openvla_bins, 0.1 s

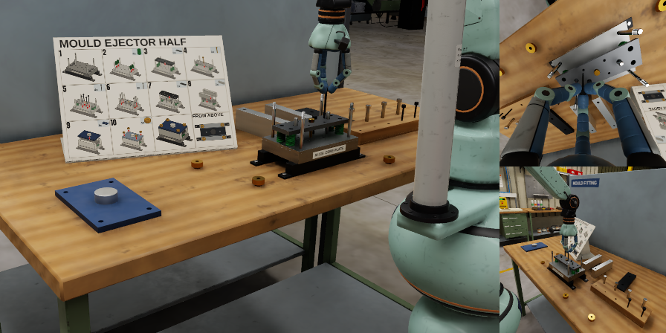R 181 -186 1371, -2 94 35, -95 -12 28, 6, tips 0 -11 145, 9 6 145, -10 6 145. Base. Camera 1380, 4 -94 -35

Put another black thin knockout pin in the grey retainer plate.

128 130 126 128 128 128 0 128 128 128 128 128 128 128 128 128 128 128 128
